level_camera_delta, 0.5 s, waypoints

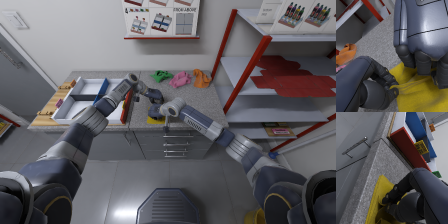R -67 609 429, 4 94 34, -98 -3 21, 0, tips 13 40 125, 24 47 125, 6 51 125, -10 43 56, -22 41 51. L -64 607 524, 11 99 1, -99 11 -11, 0, tips 16 -46 122, 21 -59 127, 3 -53 124, -10 -43 56, -22 -41 51. Base. Head 0 52. Camera 635, 0 79 61, 100 0 0

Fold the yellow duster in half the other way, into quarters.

R486500501495497501500t502505498i500506501m500502499r500498506l501498505 L488498500500500506500t499506501i502502498m503496500r500503506l500501504 B500500500
